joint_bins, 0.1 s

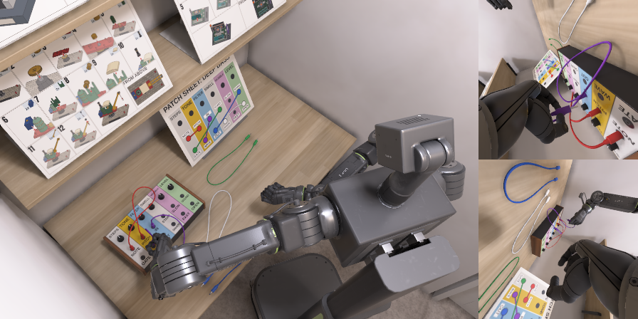R joints 54 13 -115 113 -36 -53 18, 336 164 960, 88 32 -36, -33 94 3, 12, tips 14 22 90, 14 57 92, 6 37 62, -9 33 56, -18 33 50. L joints 34 98 -114 90 -103 -62 115, 281 593 940, 75 51 -41, -56 83 0, 1, tips 14 -27 90, 16 -44 93, 5 -38 52, -8 -36 47, -18 -35 43. Torso joints 842. Base. Camera -187 516 2187, 46 -21 -86, -32 -95 6

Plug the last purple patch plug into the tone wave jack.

128 128 128 128 128 128 128 39 128 128 128 128 128 128 128 128 128 128 128 128 128 128 128 127 126 128 126 129 127 128 0 128 128 128 128 128 128 128 128 128 128 128 128 128 128 128 128 128 128 128
